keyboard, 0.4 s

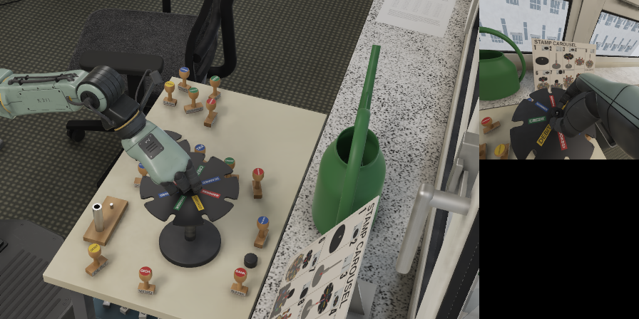R -56 1102 1059, 33 91 24, 59 0 -81, 12, tips 20 35 148, 21 77 149, 8 54 76, -13 51 68. Camera 2032, 3 70 71, 100 -4 0

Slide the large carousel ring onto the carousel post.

> d1 f48 x12
